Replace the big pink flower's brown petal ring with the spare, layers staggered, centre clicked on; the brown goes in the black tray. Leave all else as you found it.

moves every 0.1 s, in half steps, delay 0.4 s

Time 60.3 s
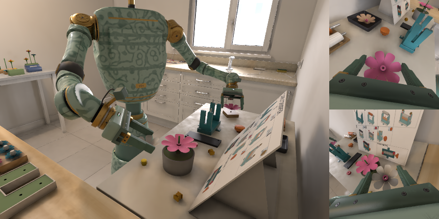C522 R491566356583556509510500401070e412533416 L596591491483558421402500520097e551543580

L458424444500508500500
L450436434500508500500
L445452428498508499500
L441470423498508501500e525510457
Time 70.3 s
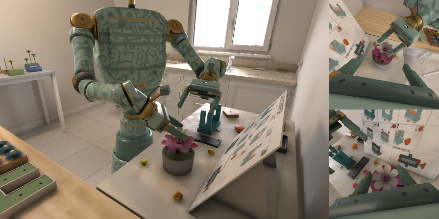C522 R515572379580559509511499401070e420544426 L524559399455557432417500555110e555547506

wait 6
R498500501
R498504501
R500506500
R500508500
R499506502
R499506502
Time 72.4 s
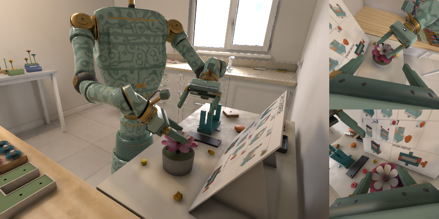C522 R515575379580559509511499401070e421545427 L524559399455557432417500555110e555547506

hold
R500482500
R494466500
R472474503e475510501
R447492504e456522508
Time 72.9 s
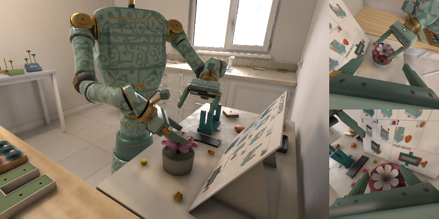C522 R515575379580559509511499401085e421545427 L524559399455557432417500555110e555547506

R422500503501502498500e432526512
R408506503501502496460e420524517
R415532505501500496460e431526524
R430562505501500496460e450526530
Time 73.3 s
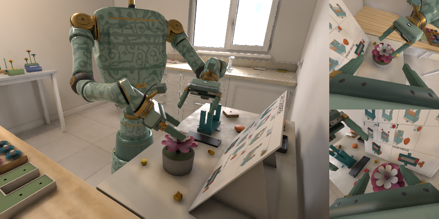C522 R511570380580559509511499401085e418545426 L524559399455557432417500555110e555547506

R445580505501502496487e466526532
R453584503e480520528 L500498500
R468576501501500498500e495514519
R483558501
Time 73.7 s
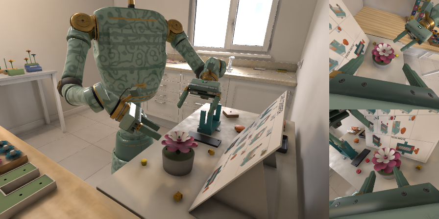C522 R495573380581558508510499400049e403551430 L524559399455557432417500555110e555547506

R494532500
hold
hold
hold
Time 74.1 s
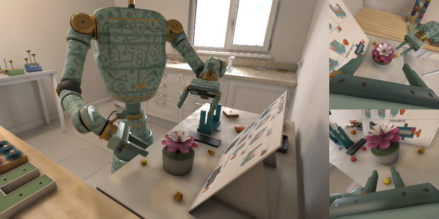C522 R485591381583556508509500400036e398555436 L524559399455557432417500555110e555547506

hold
R499514502
R499530502
R501532502
R501526502
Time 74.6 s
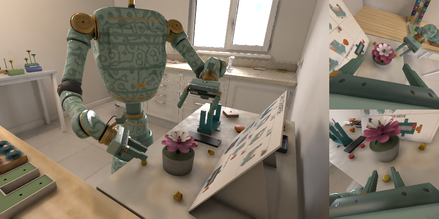C522 R484595381583556508509500400036e398556436 L524559399455557432417500555110e555547506

R499514502
hold
hold
R500500500500502500464
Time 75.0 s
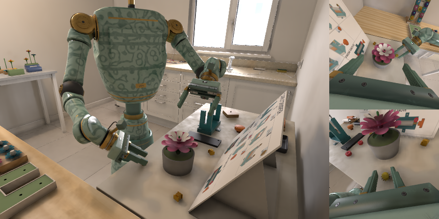C522 R484601381583556508509500400036e400556437 L524559399455557432417500555110e555547506

hold
R499498502500500500500
hold
hold
hold
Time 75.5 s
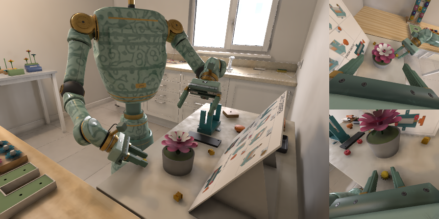C522 R484602381583556507509500400025e401556437 L524559399455557432417500555110e555547506

R504472499
R509440498
R517416499e493492490
R525402499
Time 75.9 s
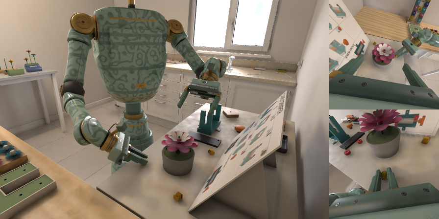C522 R484602381583556507509500400017e400556437 L524559399455557432417500555110e555547506

R530396498
R532398499
R542406499
R554420499e543476473
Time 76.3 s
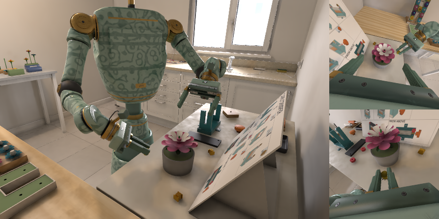C522 R487588381583556507509500400017e399555436 L524559399455557432417500555110e555547506

R576462496
R591502495
R578526497
R549534497
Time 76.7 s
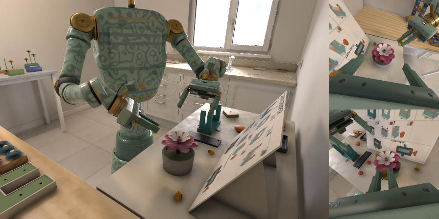C522 R494569380583556507509500400017e400550429 L524559399455557432417500555110e555547506

R521524500
hold
hold
hold
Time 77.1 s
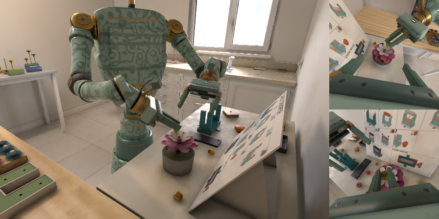C522 R512567379583556508509500400017e415546427 L524559399455557432417500555110e555547506

R500500500
hold
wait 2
R500506500
R500512500
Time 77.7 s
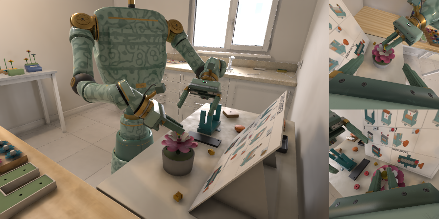C522 R514569379583556507509500400017e418546427 L524559399455557432417500555110e555547506

R500512500
R498512499
R498514501
R498520501
R500520500
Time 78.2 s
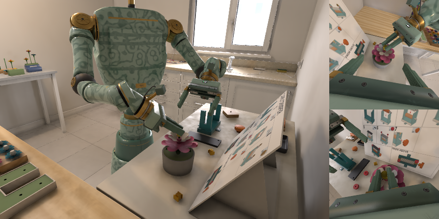C522 R514571379583556507509500400017e418546428 L524559399455557432417500555110e555547506

R500526500
R500526500
R498524499503500505500
hold
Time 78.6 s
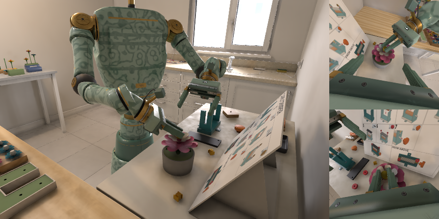C522 R514573379583555507509500400017e419547428 L524559399455557432417500555110e555547506

hold
R498508499
R498498499
R498494499
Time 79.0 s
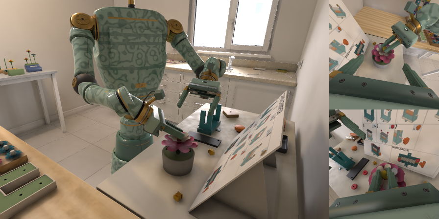C522 R514574379584554508509500400017e419547428 L524559400455557432417500555110e555547506

hold
hold
R498494499498500499519
hold
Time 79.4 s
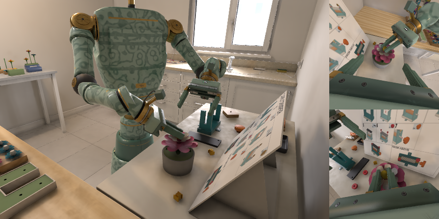C522 R514574379583555508509501400017e419546428 L524559399455557432417500555110e555547506

R498494499500500500500
hold
R499492502
R499474502e501500498
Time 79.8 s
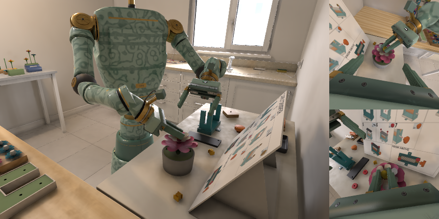C522 R514574379583556508509501400017e419546428 L524559399455557432417500555110e555547506

R490466499
R475470499
R457470498
R439464495
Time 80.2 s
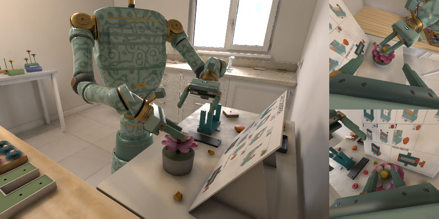C522 R514572379583556508509500400036e418546427 L524559399455557432417500555110e555547506

R431458495500500500540
R430458497500500500540
R438462497500498500540e454496495
R451470497500498500533
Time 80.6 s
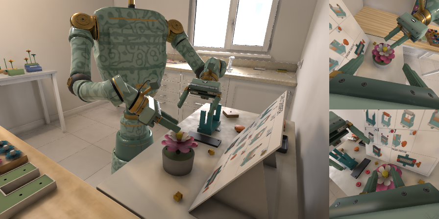C522 R509565379583556508509500400036e414546426 L524559399455557432417500555110e555547506

R469482498
R487492501
hold
hold
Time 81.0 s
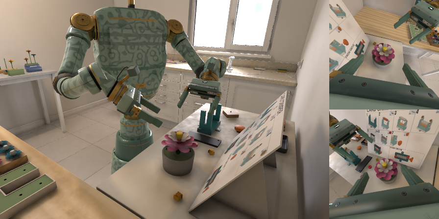C522 R494556377583556507509500400093e401546425 L524559399455557432417500555110e555547506

hold
hold
hold
hold
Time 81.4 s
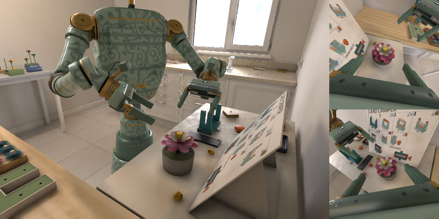C522 R490554377583556508509500400110e398545424 L524559399455557432417500555110e555547506

hold
hold
hold
hold
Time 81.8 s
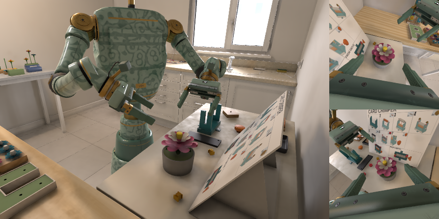C522 R490554377583556508509500400110e398545424 L524559399455557432417500555110e555547506

hold
hold
hold
hold
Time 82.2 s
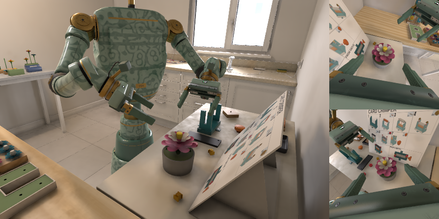C522 R490554377583556508509500400110e398545424 L524559399455557432417500555110e555547506

done
